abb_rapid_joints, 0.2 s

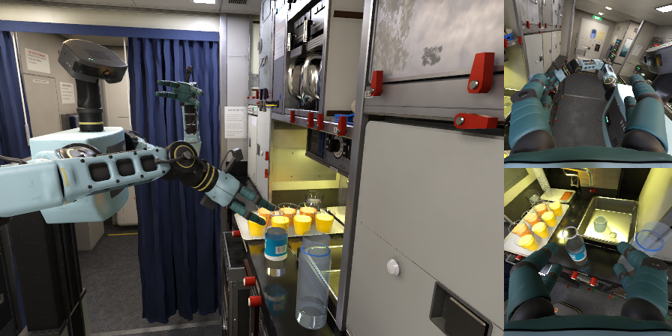R joints 49 101 -41 137 77 -39 125, 483 -269 235, 77 31 -56, 32 -94 -7, 81, tips 19 -49 131, 19 49 131, -19 49 131, -19 -49 131. L joints 60 24 5 123 -62 85 -76, 298 94 495, -9 -99 -7, -97 7 23, 112, tips 19 66 131, 19 -66 131, -19 -66 131, -19 66 131. Torso joints 918. Camera 365 -921 476, 17 96 -22, 99 -17 2
T_ROB_R: MoveAbsJ [49.4,101.0,-40.9,137.4,77.3,-38.5,124.5], vmax, fine, tool0;
T_ROB_R: g_MoveTo 81.4;
T_ROB_R: Set_thumb [18.6,-49.1,131.3];
T_ROB_R: Set_index [18.6,48.5,131.1];
T_ROB_R: Set_middle [-18.6,48.5,131.1];
T_ROB_R: Set_ring [-18.6,-48.5,131.1];
T_ROB_L: MoveAbsJ [59.5,23.7,5.2,123.2,-61.7,85.2,-75.6], vmax, fine, tool0;
T_ROB_L: g_MoveTo 111.7;
T_ROB_L: Set_thumb [18.6,66.1,131.0];
T_ROB_L: Set_index [18.6,-66.2,131.0];
T_ROB_L: Set_middle [-18.6,-66.2,131.0];
T_ROB_L: Set_ring [-18.6,66.2,131.0];
Set_torso [917.9];

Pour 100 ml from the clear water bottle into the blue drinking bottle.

T_ROB_R: MoveAbsJ [43.5,96.7,-48.1,139.1,58.6,-31.2,128.8], vmax, fine, tool0;
T_ROB_R: g_MoveTo 82.0;
T_ROB_R: Set_thumb [18.6,-49.0,131.5];
T_ROB_R: Set_index [18.6,48.7,131.0];
T_ROB_R: Set_middle [-18.6,48.7,131.0];
T_ROB_R: Set_ring [-18.6,-48.7,131.0];
